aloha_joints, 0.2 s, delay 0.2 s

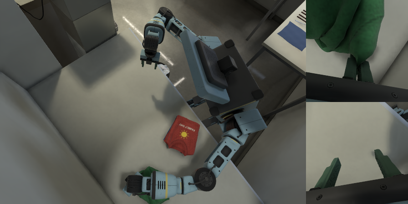R joints 138 60 -82 122 107 -104 -1, 419 -274 220, 0 0 -100, -90 44 0, 71. L joints 124 37 -95 55 90 -82 -38, 685 365 76, 10 2 -100, 83 56 9, 5. Torso joints 314. Base. Camera 639 322 1117, -18 -36 -92, -96 27 8
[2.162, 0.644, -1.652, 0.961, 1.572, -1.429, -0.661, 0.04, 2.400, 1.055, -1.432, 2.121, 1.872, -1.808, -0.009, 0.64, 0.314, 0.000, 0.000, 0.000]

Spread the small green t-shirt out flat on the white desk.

[2.292, 0.736, -1.654, 1.201, 1.533, -1.434, -0.560, 0.00, 2.399, 1.056, -1.433, 2.122, 1.871, -1.807, -0.009, 0.64, 0.314, 0.000, 0.000, 0.000]
